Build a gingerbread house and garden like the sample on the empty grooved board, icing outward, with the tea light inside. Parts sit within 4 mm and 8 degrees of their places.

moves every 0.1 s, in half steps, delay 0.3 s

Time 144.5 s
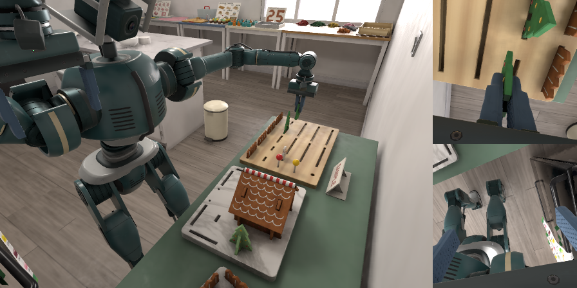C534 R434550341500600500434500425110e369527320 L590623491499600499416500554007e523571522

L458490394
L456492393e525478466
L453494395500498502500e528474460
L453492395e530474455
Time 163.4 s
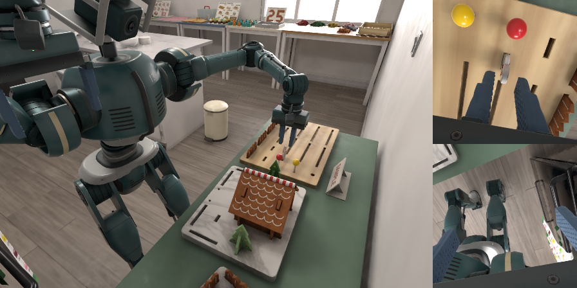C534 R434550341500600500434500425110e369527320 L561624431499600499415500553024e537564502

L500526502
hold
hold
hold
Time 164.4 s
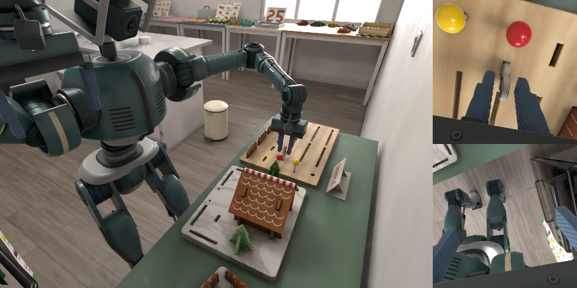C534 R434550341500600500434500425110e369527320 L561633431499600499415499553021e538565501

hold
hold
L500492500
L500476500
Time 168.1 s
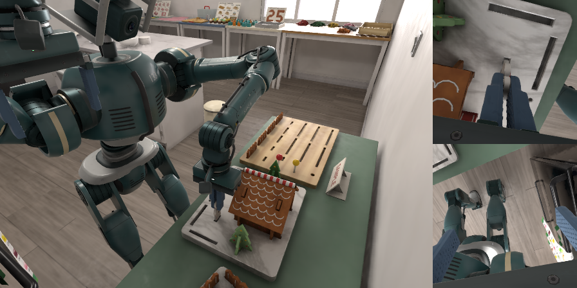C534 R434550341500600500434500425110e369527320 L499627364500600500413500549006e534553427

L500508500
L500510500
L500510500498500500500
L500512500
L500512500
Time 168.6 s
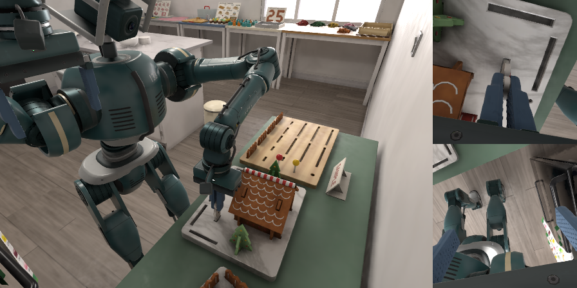C534 R434550341500600500434500425110e369527320 L499628364499600499413499549006e534554427

L498510500
L498506500
hold
hold
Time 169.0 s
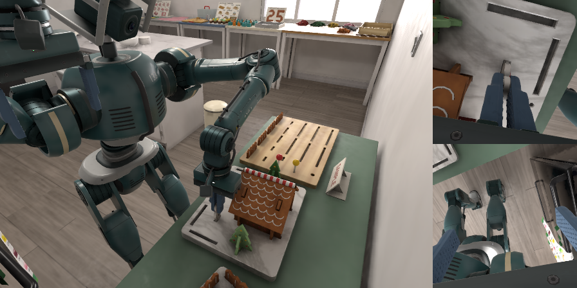C534 R434550341500600500434500425110e369527320 L499631364499600499413500549006e534555427

L500502500500500500510
hold
hold
hold
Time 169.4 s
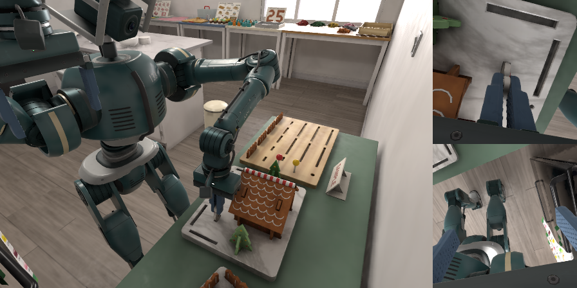C534 R434550341500600500434500425110e369527320 L499631364499600499413500549006e534555426

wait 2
L500482500500500502524
L502462500
L502440500500500500500
L506426503e497460514
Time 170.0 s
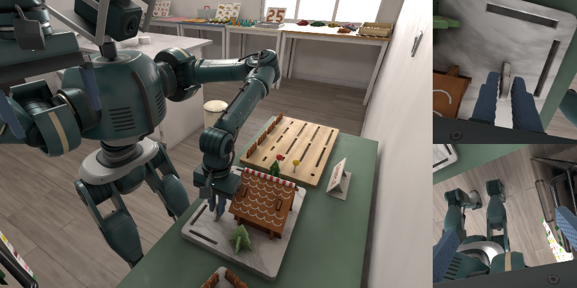C534 R434550341500600500434500425110e369527320 L499631364499600499413500549016e534555427

L515410507e498450524
L527402515
L545410530
L562426544
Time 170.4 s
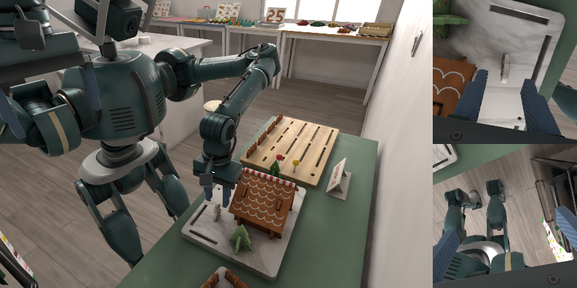C534 R434550341500600500434500425110e369527320 L499621364499600499413499549040e534550429

L577448553502502500500
L585468560e523494578
L589486562
L590498565500502498500
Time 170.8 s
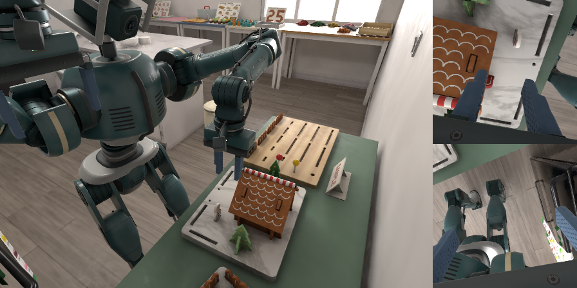C534 R434550341500600500434500425110e369527320 L508602370498600498413500549040e536542440

L590508565
L590514565502502498500e511520573
L591520563e508520567
L589524562502502500500e506524563
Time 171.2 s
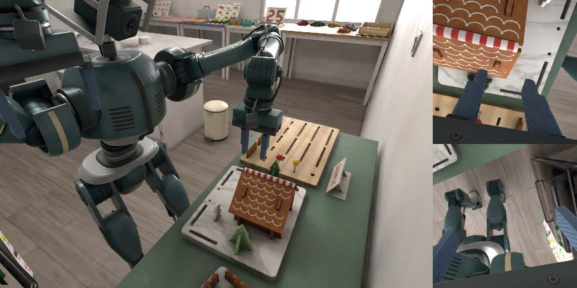C534 R434550341500600500434500425110e369527320 L525598383498600498414499550040e541544456

L586530564e504528561
L587536562500502498500e501528554
L581546558500502498500
L573556553
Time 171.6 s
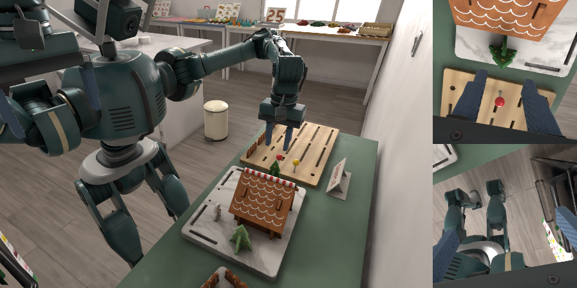C534 R434550341500600500434500425110e369527320 L544602396499600499414499552040e543548471

L555566539
L536568525
L517562514
L506548505
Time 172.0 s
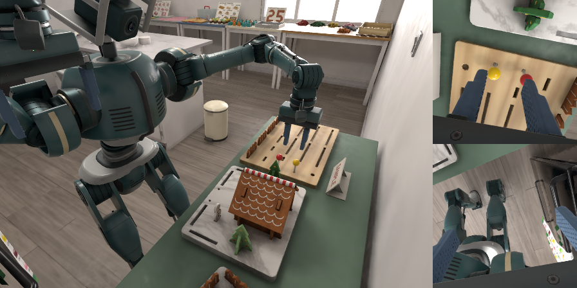C534 R434550341500600500434500425110e369527320 L561611408499600499415499553040e544555481

L500526500500502500500
hold
hold
hold
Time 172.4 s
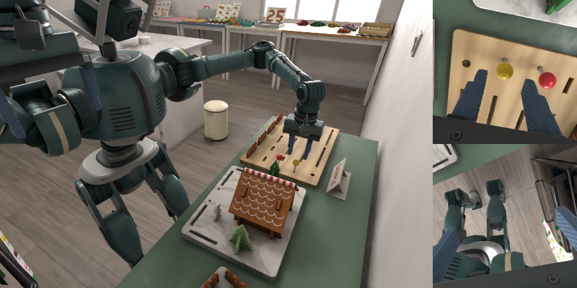C534 R434550341500600500434500425110e369527320 L566624412499600499415500552040e544560483

hold
hold
hold
L500498500
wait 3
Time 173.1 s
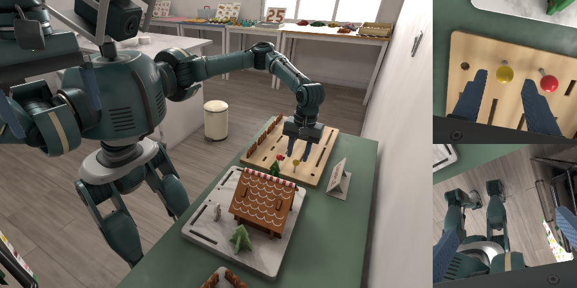C534 R434550341500600500434500425110e369527320 L565625412499600499415499553040e544561483

L500522500e500498498
L498542498
L498540498
L500524500
hold
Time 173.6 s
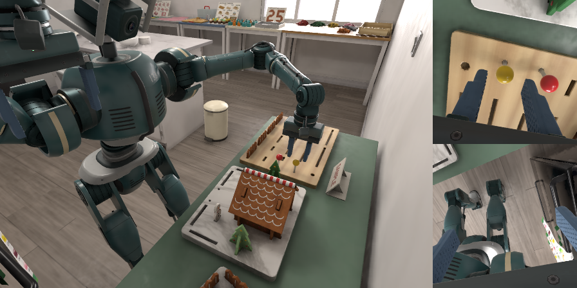C534 R434550341500600500434500425110e369527320 L565626412499600499415500553040e544561483

hold
hold
L500500500500500500475
hold
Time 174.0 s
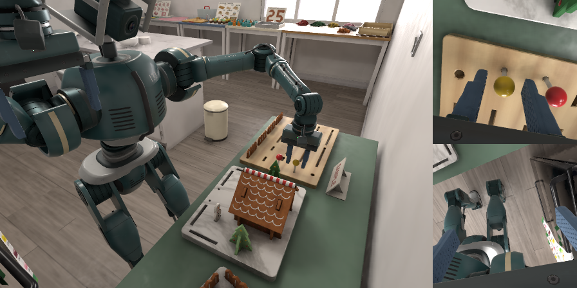C534 R434550341500600500434500425110e369527320 L565632412499600499415499553040e545562482

hold
hold
hold
hold
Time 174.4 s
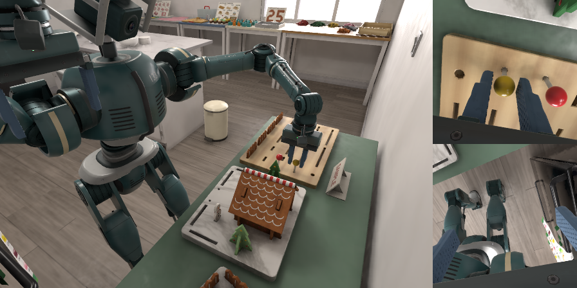C534 R434550341500600500434500425110e369527320 L565632412499600499415499553024e545562482

L500496498
L500482500
L500462500
L496440500
L486422495
L465414487502498498500
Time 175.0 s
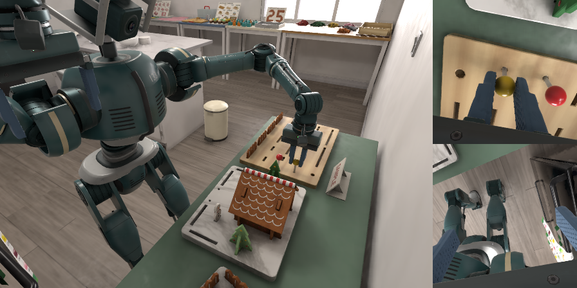C534 R434550341500600500434500425110e369527320 L565630412499600499415499553022e544562482

L444414477e495460489
L423428467500498500500e496460480
L411444460e497464472
L402464457500498502500
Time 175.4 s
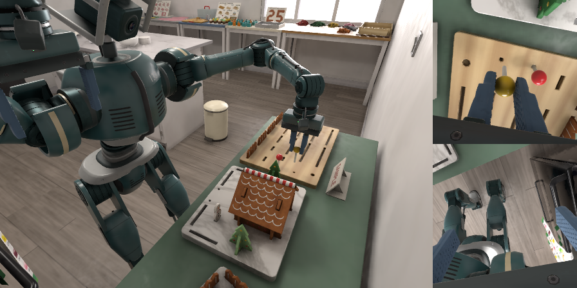C534 R434550341500600500434500425110e369527320 L562615411499600499415500553022e544557483

L398474456
L396484456500498500500
L394492454e496472439
L392500452500498502500e492472433
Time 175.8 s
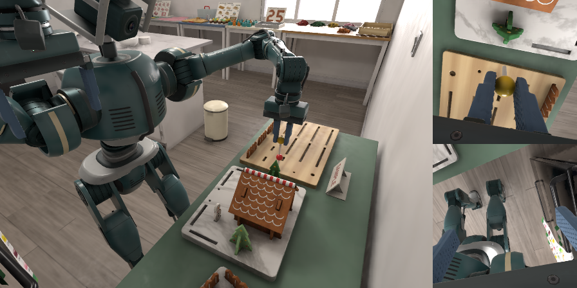C534 R434550341500600500434500425110e369527320 L544603403500600499414500552022e543550477

L394508454500498502500e491480427
L396518454e487486420
L398530456498498502500e484490416
L405550461e483502418
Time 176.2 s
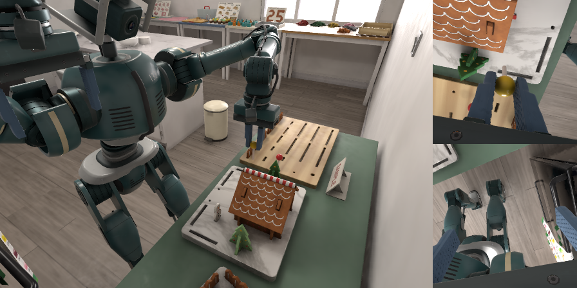C534 R434550341500600500434500425110e369527320 L520601392500600500414500550022e542543461

L419568466e485516422
L444578477e488528435
L467580485e494532453
L486568495
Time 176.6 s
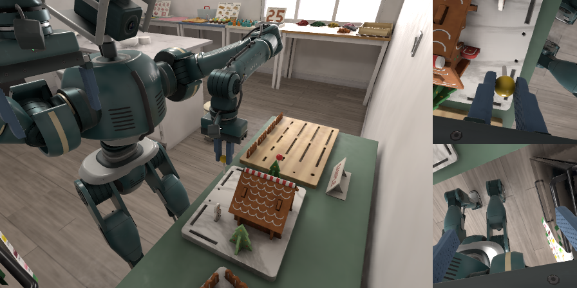C534 R434550341500600500434500425110e369527320 L502607384500600500413500549022e539542448

L494550497
L500528500
hold
hold
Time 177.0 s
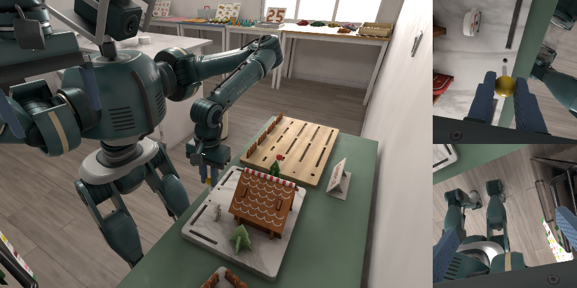C534 R434550341500600500434500425110e369527320 L493623380500600500413500549022e538548437

L500498500
hold
L500502500502498500500
L500506500
L500510500
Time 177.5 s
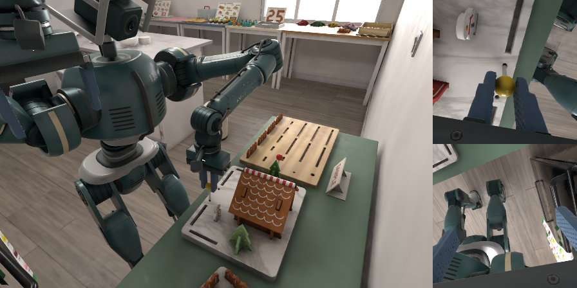C534 R434550341500600500434500425110e369527320 L493626380500600499413500549022e538550436

L500512500502500500500
L500512500
L500512500
L500512500
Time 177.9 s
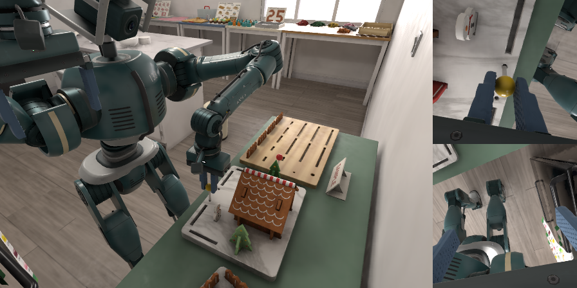C534 R434550341500600500434500425110e369527320 L493628380499600500412499548022e538551436

L500510500
hold
hold
hold
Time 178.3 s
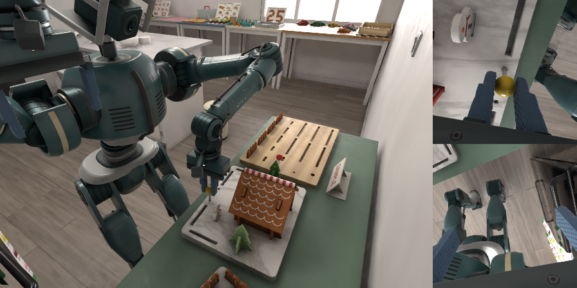C534 R434550341500600500434500425110e369527320 L493630380499600501412499548022e538552435

hold
L500502500500500500510
hold
L500500500
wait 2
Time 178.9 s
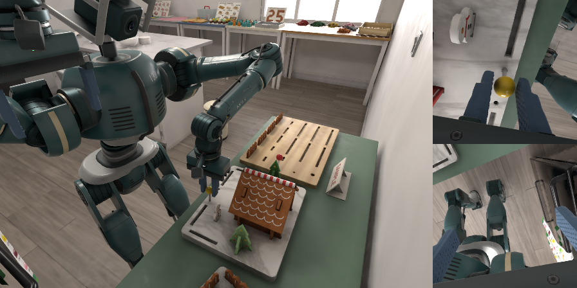C534 R434550341500600500434500425110e369527320 L493631380499600501412499548031e538553435

hold
hold
hold
hold
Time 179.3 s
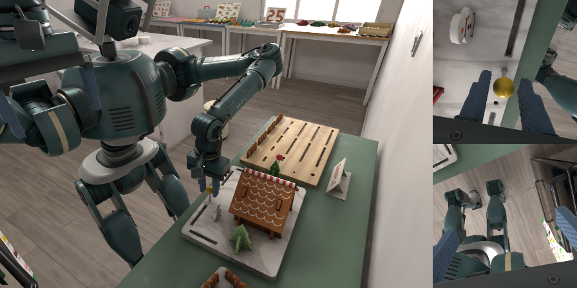C534 R434550341500600500434500425110e369527320 L493631380499600501412499548032e538553435

hold
hold
hold
L500484500500500500509
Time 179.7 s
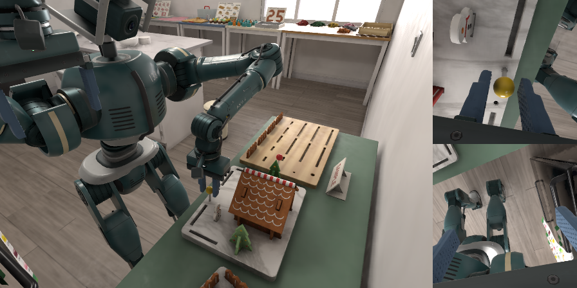C534 R434550341500600500434500425110e369527320 L493631380499600501412499548032e538553435

L502466500
L508448503
L517438510
L540442524e511470555
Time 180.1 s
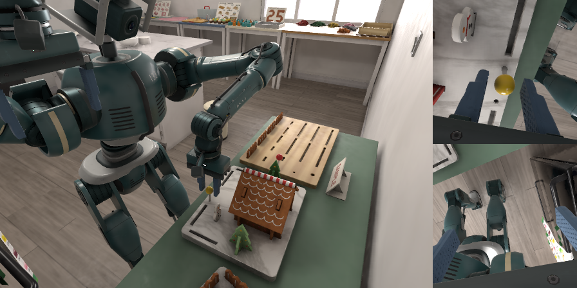C534 R434550341500600500434500425110e369527320 L493629380499600501412499548041e538552435

L565452540
L582468552500502500500
L587480556
L589490556500502500500
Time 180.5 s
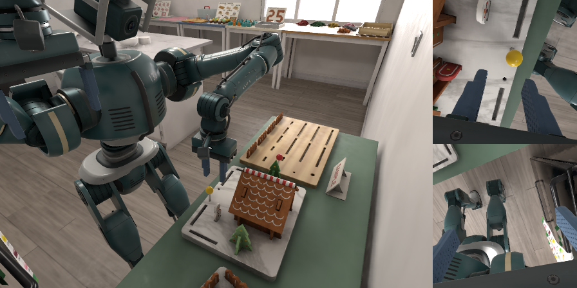C534 R434550341500600500434500425110e369527320 L499617384499600501412499548041e539547442

L589494556500502500500e508512591
L589498558500504500500
L589500558
L589504558500502498500
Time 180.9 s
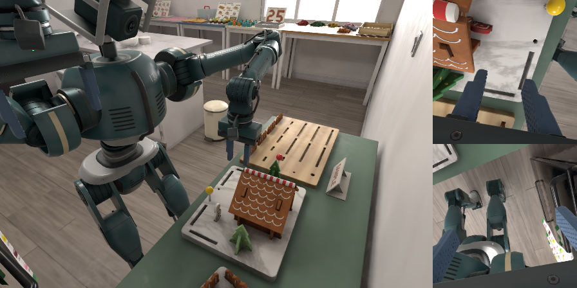C534 R434550341500600500434500425110e369527320 L517613395499600500413499550041e543548462

L587506556500502498500
L587512556e490520561
L583520554500502498500e489518551
L570530545e490516539
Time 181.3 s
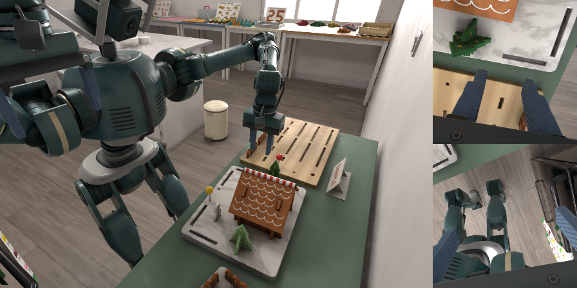C534 R434550341500600500434500425110e369527320 L535613408499600499414499552041e543552480

L551540535e494518526
L528542519e499518512
L511538507
L502524500500500500500
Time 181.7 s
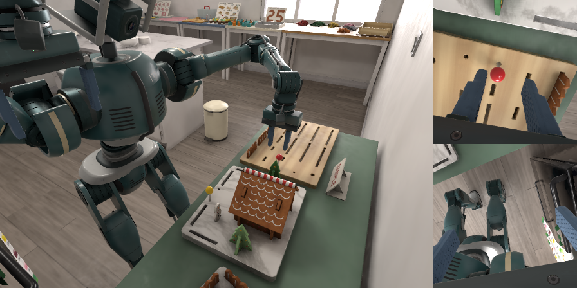C534 R434550341500600500434500425110e369527320 L551618418499600499415500553041e541556491

hold
hold
hold
L500522500
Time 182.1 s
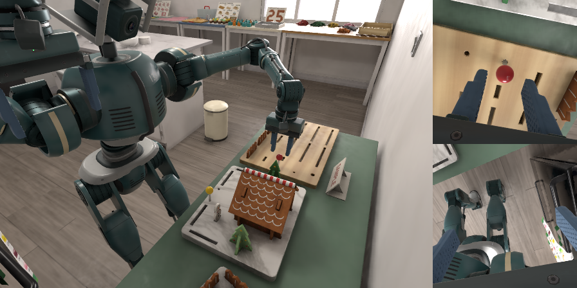C534 R434550341500600500434500425110e369527320 L553625420499600499415500553041e541559493

L498542500500502500500
L498540500
L500522498
hold
hold
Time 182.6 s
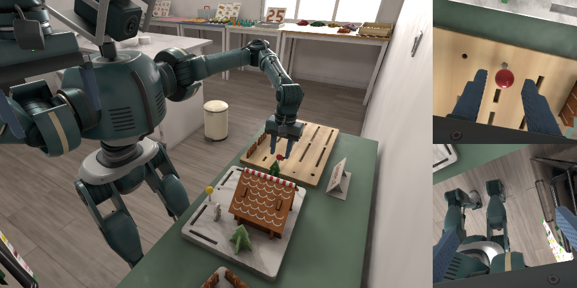C534 R434550341500600500434500425110e369527320 L553629420499600499415500553041e541561492

hold
L500500500500500500475
hold
hold
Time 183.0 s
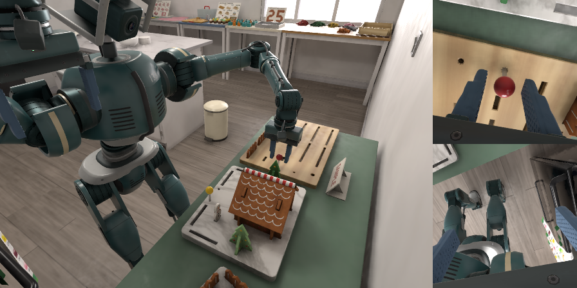C534 R434550341500600500434500425110e369527320 L553632420499600499415500553041e542562492

hold
hold
hold
L500490500
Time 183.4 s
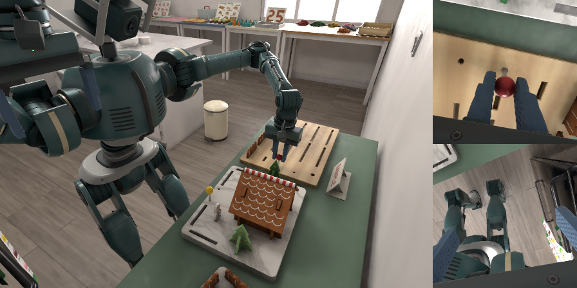C534 R434550341500600500434500425110e369527320 L553632420499600499415500553022e542562492

L500474500
L488462495
L469456485
L444460473
L421470461500498500500e507474465
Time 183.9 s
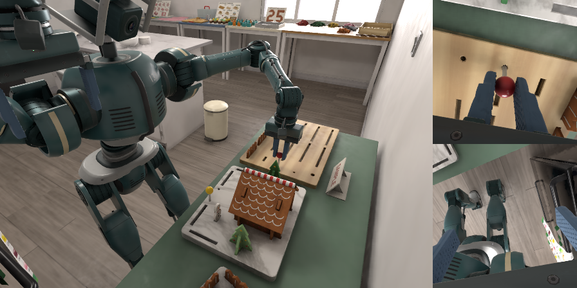C534 R434550341500600500434500425110e369527320 L553628420499600499415500553022e541561492

L408482455500496500500e509472451
L404488451500496500500e510474439
L402492451e508476430
L400494449500498500500
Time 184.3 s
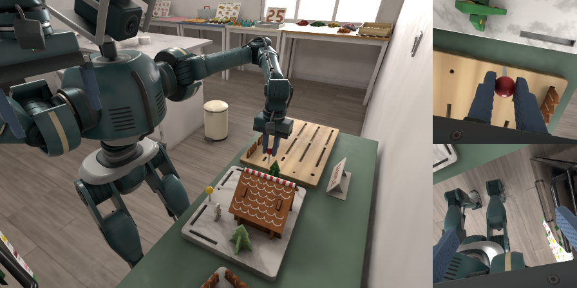C534 R434550341500600500434500425110e369527320 L540621413500600499415500553022e542558489

L400498451500496500500
L402502451500496502500
L410508456
L421514461e490492417
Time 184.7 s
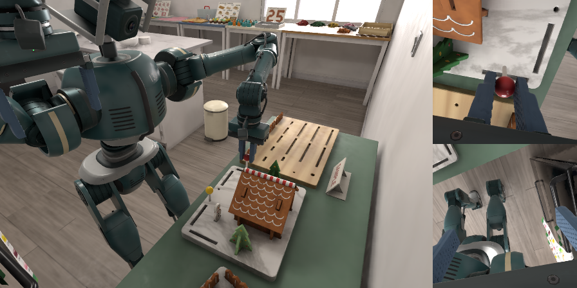C534 R434550341500600500434500425110e369527320 L520620403501600500414501551022e544552474

L442524471e490498435
L471532483
L490530495
L500516500
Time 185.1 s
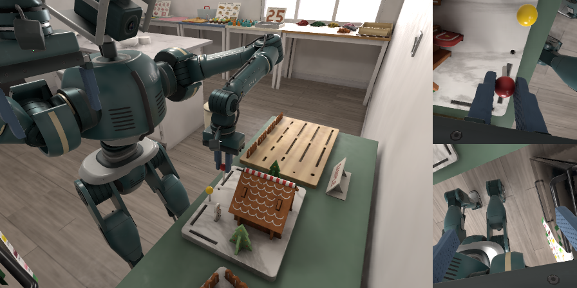C534 R434550341500600500434500425110e369527320 L503622394500600500413500549022e543550456

L500504500
hold
hold
L500502500
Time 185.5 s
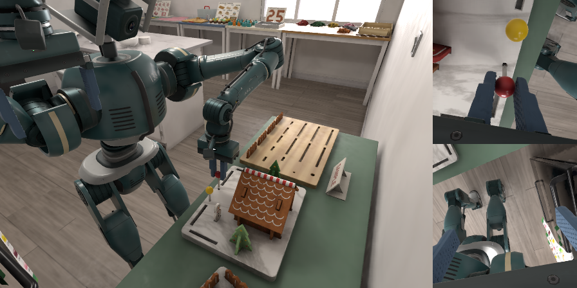C534 R434550341500600500434500425110e369527320 L500626392500600500413500549022e543552450

L502504500498498500500
L502508500
L500510500
L500512500
L500512500
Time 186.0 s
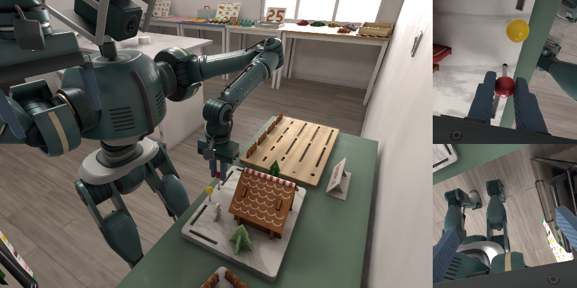C534 R434550341500600500434500425110e369527320 L501627392500600499413500549022e543552450

L500512500
L500514500
hold
hold
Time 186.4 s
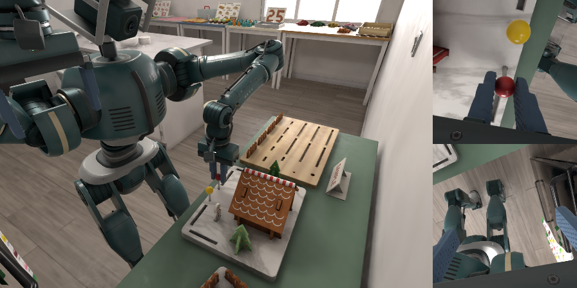C534 R434550341500600500434500425110e369527320 L500629392500600499413500549022e543553450

L500500500
hold
L500500500500500500510
hold
hold
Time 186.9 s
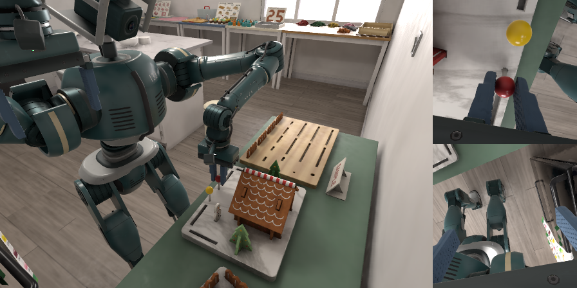C534 R434550341500600500434500425110e369527320 L500631392500600499413500548022e543554450

hold
hold
hold
hold
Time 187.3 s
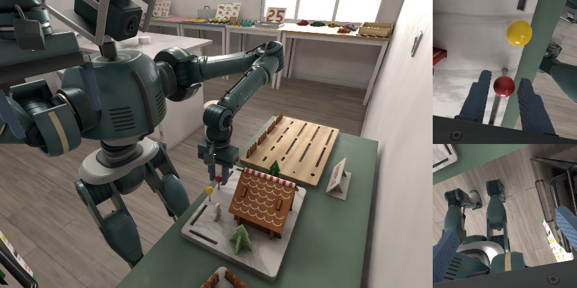C534 R434550341500600500434500425110e369527320 L500631392500600499413500548032e543554450

hold
L500498500500500500493
L500482500
L502464502
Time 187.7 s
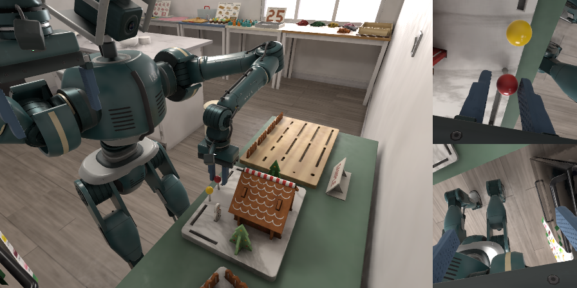C534 R434550341500600500434500425110e369527320 L500631392500600499413500548032e543554450

L511450513
L522446528
L539458556502502500500e506482585
L555476579e506498613
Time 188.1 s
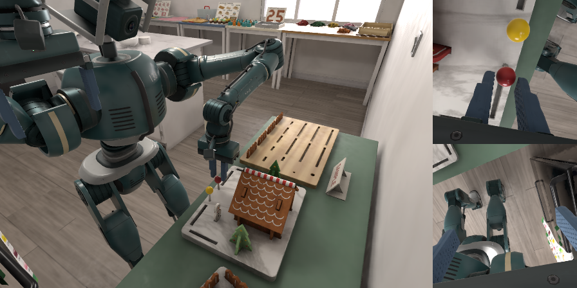C534 R434550341500600500434500425110e369527320 L501626393500600499413500549025e543552451

L564492592500502500500e500516631
L564502594500502500500e492530636
L564506594502504500500e480536631
L564510592502504500500e468540626
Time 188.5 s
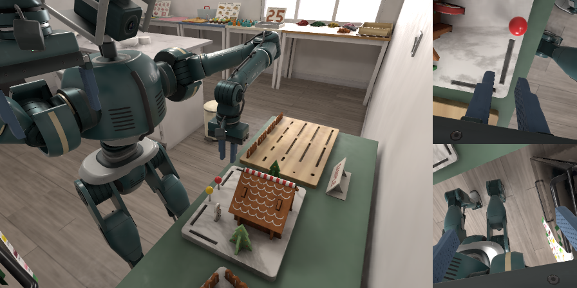C534 R434550341500600500434500425110e369527320 L511618408500600499413500550025e544551474

L564514592e459546623
L562518592502502500500e450546610
L555524581502502498500
L544530566
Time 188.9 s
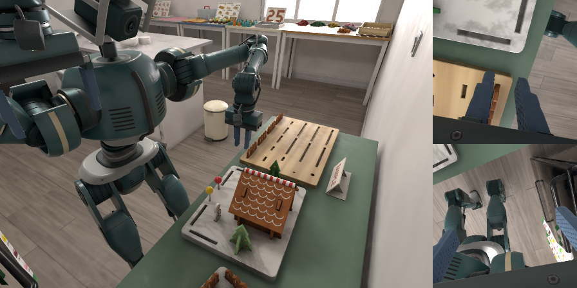C534 R434550341500600500434500425110e369527320 L522620425499600499414500552025e540557495

L528536543
L512538519
L504524504500502500500
L502510500
